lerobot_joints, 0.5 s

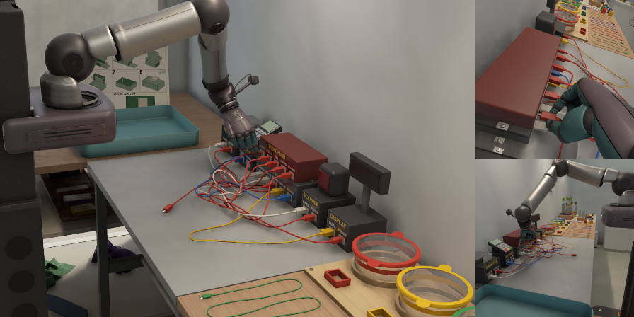R joints 5 74 44 85 88 -80 0, 593 84 100, 36 -2 -93, -12 -99 -3, 0, tips 13 38 124, 16 59 126, 7 45 62, -10 42 56, -22 42 51. Torso joints 811. Base. Camera -266 -1593 799, 41 84 -36, 91 -42 4
{"j1.pos": 5.3, "j2.pos": 74.1, "j3.pos": 44.1, "j4.pos": 84.6, "j5.pos": 87.7, "j6.pos": -79.9, "j7.pos": 0.0, "grip.pos": 0, "thumb_x.pos": 13.4, "thumb_y.pos": 37.8, "thumb_z.pos": 123.6, "index_x.pos": 15.6, "index_y.pos": 58.8, "index_z.pos": 125.6, "middle_x.pos": 6.8, "middle_y.pos": 45.1, "middle_z.pos": 62.5, "ring_x.pos": -9.8, "ring_y.pos": 42.4, "ring_z.pos": 55.9, "little_x.pos": -22.1, "little_y.pos": 41.6, "little_z.pos": 50.8, "t1.pos": 811.3, "forward.pos": 0.0, "left.pos": 0.0, "turn_left.pos": 0.0}

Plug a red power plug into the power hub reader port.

{"j1.pos": 4.4, "j2.pos": 74.2, "j3.pos": 42.7, "j4.pos": 85.3, "j5.pos": 84.6, "j6.pos": -78.7, "j7.pos": 4.3, "grip.pos": 0, "thumb_x.pos": 21.9, "thumb_y.pos": 70.5, "thumb_z.pos": 107.1, "index_x.pos": 23.7, "index_y.pos": 23.4, "index_z.pos": 106.5, "middle_x.pos": 6.8, "middle_y.pos": 45.1, "middle_z.pos": 62.3, "ring_x.pos": -9.9, "ring_y.pos": 42.4, "ring_z.pos": 55.9, "little_x.pos": -21.8, "little_y.pos": 41.7, "little_z.pos": 50.8, "t1.pos": 811.2, "forward.pos": 0.2, "left.pos": 0.1, "turn_left.pos": 0.0}
